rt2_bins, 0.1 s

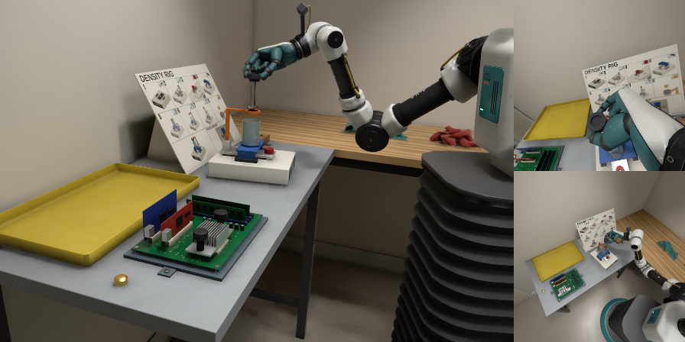R 598 -242 275, 39 72 -58, 87 -49 -2, 22, tips 16 21 124, 15 71 125, 6 45 63, -10 43 56, -22 42 51. Base. Camera 522 876 396, 5 -94 -33, -100 -7 4

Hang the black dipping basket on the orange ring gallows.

0 129 128 127 126 127 128 235 128 128 128 128 128 128 128 128 128 128 128 128 128 128 128 128 128 128
